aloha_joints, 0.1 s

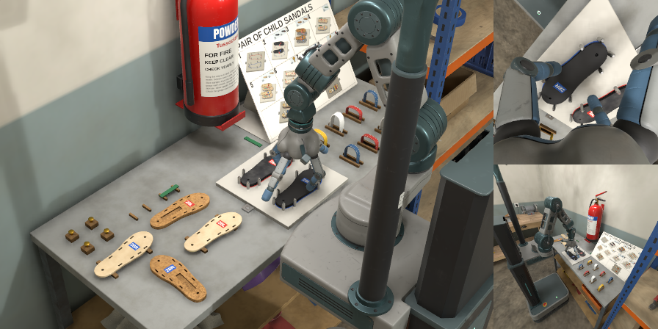R joints 85 -94 19 135 -1 26 7, 349 -119 58, 1 1 -100, 100 4 1, 69, tips 0 -44 158, 124 0 138, 0 44 158, -124 0 138. Torso joints 592. Base. Camera -504 1022 1263, 52 -58 -63, -74 -67 0
[1.491, -1.643, 0.327, 2.357, -0.015, 0.447, 0.119, 0.43, 0.000, -0.044, 0.158, 0.124, 0.000, 0.138, 0.000, 0.044, 0.158, -0.124, 0.000, 0.138, 0.592, 0.000, 0.000, 0.000]

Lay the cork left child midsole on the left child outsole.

[1.389, -1.651, 0.332, 2.283, -0.018, 0.516, 0.262, 0.43, 0.000, -0.044, 0.158, 0.124, 0.000, 0.139, 0.000, 0.045, 0.158, -0.123, 0.000, 0.138, 0.592, 0.000, 0.000, 0.000]
